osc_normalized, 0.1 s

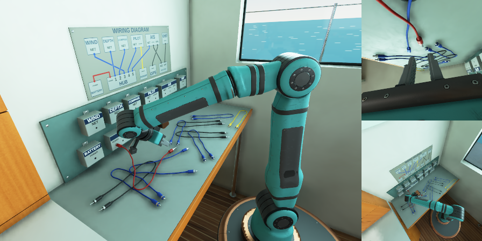R 548 134 79, -11 -70 -71, 99 -15 0, 26. Camera 107 696 531, 47 -76 -44, -86 -51 -4

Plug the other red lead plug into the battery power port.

[-0.008, -0.050, -0.072, 0.000, -0.001, 0.008, 0.53]
